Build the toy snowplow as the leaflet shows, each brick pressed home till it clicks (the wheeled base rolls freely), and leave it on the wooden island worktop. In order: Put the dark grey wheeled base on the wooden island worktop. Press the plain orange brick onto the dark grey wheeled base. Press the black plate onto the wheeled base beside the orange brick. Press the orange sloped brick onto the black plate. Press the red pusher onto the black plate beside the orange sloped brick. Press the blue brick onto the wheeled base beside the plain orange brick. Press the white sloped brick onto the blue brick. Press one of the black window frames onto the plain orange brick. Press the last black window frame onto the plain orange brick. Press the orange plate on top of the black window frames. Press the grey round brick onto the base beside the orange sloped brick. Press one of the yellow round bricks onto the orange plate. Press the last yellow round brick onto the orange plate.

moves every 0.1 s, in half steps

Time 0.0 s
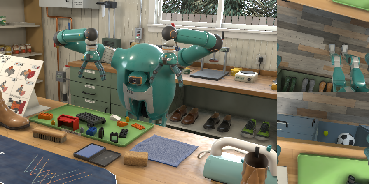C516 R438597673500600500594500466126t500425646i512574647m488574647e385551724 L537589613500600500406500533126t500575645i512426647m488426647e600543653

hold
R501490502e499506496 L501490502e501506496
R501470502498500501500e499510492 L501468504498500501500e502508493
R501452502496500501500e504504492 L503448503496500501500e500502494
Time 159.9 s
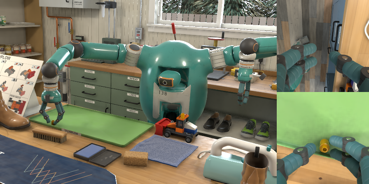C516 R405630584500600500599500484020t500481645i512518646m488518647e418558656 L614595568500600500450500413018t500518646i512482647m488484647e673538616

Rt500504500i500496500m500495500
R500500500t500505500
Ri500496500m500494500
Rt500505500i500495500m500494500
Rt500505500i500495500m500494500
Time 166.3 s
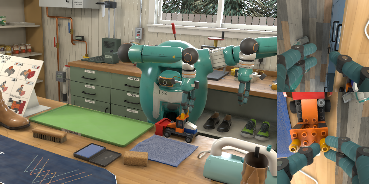C516 R557606567503600504549495587005t500488645i512511646m488509647e490553602 L615595568500600500450500413018t500518646i512482647m488484647e673538616

R500506500
R500508500
R500508500
R500510500
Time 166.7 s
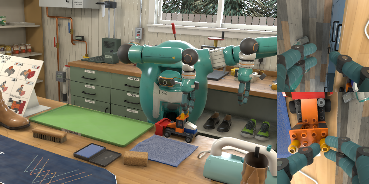C516 R557607567503600504549495587005t500488645i512511646m488509647e490553602 L614595568500600500450500413018t500518646i512482647m488484647e673538616

hold
R498506501
hold
hold
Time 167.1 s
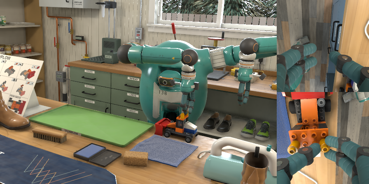C516 R557608567503600504549495587004t500489645i512511646m488509647e490554602 L614595568500600500450500413018t500518646i512482647m488484647e673538616

hold
R500502500t500505499i500495499m500497499
Rt500502500i500498500m500499500
R500502500t500499500i500501500m500501500
R500502500t500498500i500502500m500502500
Rt500497500i500503500m500504500
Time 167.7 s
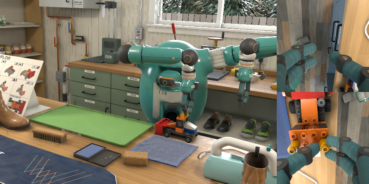C516 R557608567503600504549495587008t500487645i512513646m488510647e490554602 L614595568500600500450500413018t500518646i512482647m488484647e673538616

R500500500t500496500i500504500m500504500
R500488500m500504500
R500472500i500503500m500504500
R496450500t500490500i500511500m500513500
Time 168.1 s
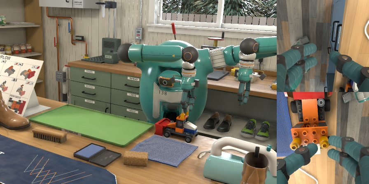C516 R557604567503600504549495587016t500483645i512517646m488515647e490552602 L614595568500600500450500413018t500518646i512482647m488484647e673538616

R483436503t500486500i500514500m500516500e488460507
R450436510t500487500e454460513
R416452520t500492500e419474518
R393472525500500500500e397488524
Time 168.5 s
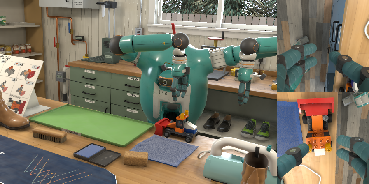C516 R543591570503600503549496587043t500469645i512530646m488530647e480545605 L615595568500600500450500413018t500518646i512482647m488484647e673538616

R387490526e394498531
R402496524e410502533
R420498520e429502530
R446500512
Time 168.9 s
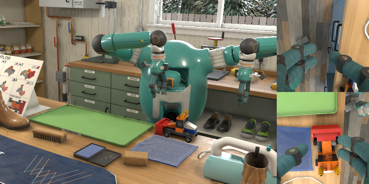C516 R523591575503600503549495587044t500469645i512530646m488530647e460545612 L614595568500600500450500413018t500518646i512482647m488484647e673538616

R468500509
R486498504
hold
hold
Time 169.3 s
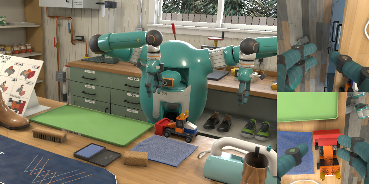C516 R520590576503600504549495587044t500469645i512530646m488530647e456545614 L615595568500600500450500413018t500518646i512482647m488484647e673538616

hold
hold
hold
hold
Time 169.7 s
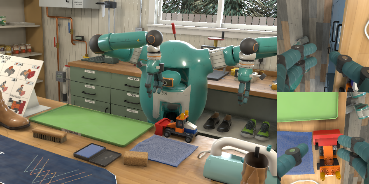C516 R520590576503600504549495587044t500469645i512530646m488530647e456545614 L614595568500600500450500413018t500518646i512482647m488484647e673538616

hold
hold
hold
hold
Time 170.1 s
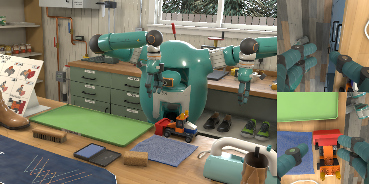C516 R520590576503600504549495587044t500469645i512530646m488530647e456545614 L615595568500600500450500413018t500518646i512482647m488484647e673538616

done
